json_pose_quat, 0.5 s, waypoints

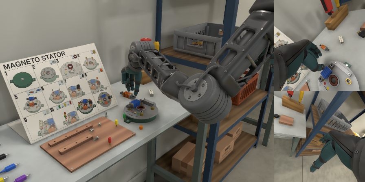R 384 -29 169, 0 0 -100, 100 1 0, 96, tips 15 -12 123, 21 106 124, 4 106 125, -13 107 122. L 461 525 84, 1 1 -100, -98 -18 -1, 33, tips 15 -23 124, 23 -71 125, 7 -70 125, -10 -40 66. Base. Camera -501 780 529, 88 -25 -41, -27 -96 1
{"right": {"position": [0.384, -0.029, 0.169], "rotation": [0.001, -0.704, -0.710, 0.001], "gripper": 0.096, "thumb": [0.015, -0.012, 0.123], "index": [0.021, 0.106, 0.124], "middle": [0.004, 0.106, 0.125], "ring": [-0.013, 0.107, 0.122]}, "left": {"position": [0.461, 0.525, 0.084], "rotation": [0.006, -0.767, 0.642, -0.001], "gripper": 0.033, "thumb": [0.015, -0.023, 0.124], "index": [0.023, -0.071, 0.125], "middle": [0.007, -0.070, 0.125], "ring": [-0.010, -0.040, 0.066]}, "base": [0.000, 0.000, 0.000]}

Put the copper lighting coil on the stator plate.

{"left": {"position": [0.516, 0.523, 0.083], "rotation": [0.002, -0.560, 0.829, -0.003], "index": [0.023, -0.070, 0.125], "ring": [-0.010, -0.040, 0.065]}}
